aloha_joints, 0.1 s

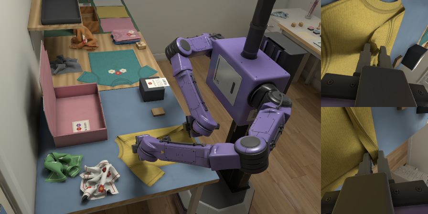R joints 107 -22 62 88 -17 -127 145, 296 28 29, -2 -70 -71, -1 -71 70, 16. L joints 97 45 63 90 -24 -53 29, 539 93 32, -1 -70 -71, -2 -71 70, 18. Torso joints 649. Base. Camera 750 825 896, -28 -71 -64, -95 31 7
[1.700, 0.781, 1.104, 1.578, -0.415, -0.927, 0.510, 0.19, 1.871, -0.377, 1.084, 1.542, -0.290, -2.219, 2.529, 0.17, 0.649, 0.000, 0.000, 0.000]

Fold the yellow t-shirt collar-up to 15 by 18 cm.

[1.798, 0.730, 1.020, 1.596, -0.500, -0.937, 0.637, 0.19, 1.831, -0.270, 1.161, 1.638, -0.442, -2.131, 2.525, 0.17, 0.649, 0.000, 0.000, 0.000]
